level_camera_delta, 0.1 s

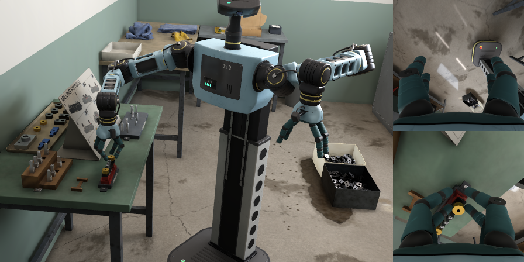R -297 794 1486, 0 100 1, 82 -1 57, 20, tips 19 -18 131, 19 19 131, -19 19 131, -19 -20 131. L 343 549 1147, 0 100 0, -76 0 64, 112, tips 19 66 131, 19 -66 131, -19 -66 131, -19 66 131. Base. Camera 867, 2 41 91, 100 -5 0

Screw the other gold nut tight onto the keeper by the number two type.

R503500501499522501496t500501500i500499500m500499500r500501500 L500500500
